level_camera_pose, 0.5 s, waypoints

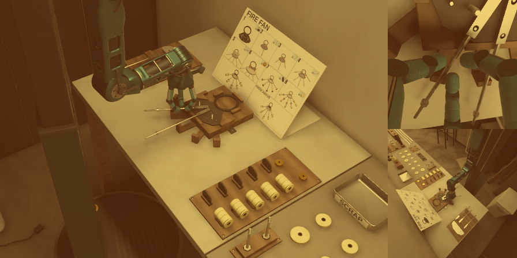R -26 1273 1364, 4 98 -17, 9 -18 -98, 20, tips 0 -17 152, 17 10 151, -15 9 151. Base. Camera 1324, 1 71 70, 100 -1 0
R493818591504598483509482402020t500500500i500500500m500500500 B500500500

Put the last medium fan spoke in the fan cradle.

R484810609507598482525481405021t500498501i500500501m499501501
